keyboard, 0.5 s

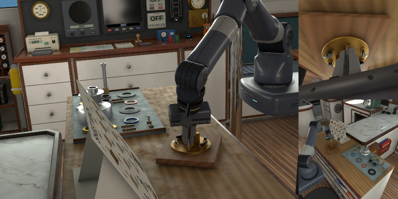R 89 448 1013, -2 94 35, -100 0 -7, 7. Base. Camera 1368, -2 30 95, 100 6 0

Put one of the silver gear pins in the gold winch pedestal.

> d1 f2 z11
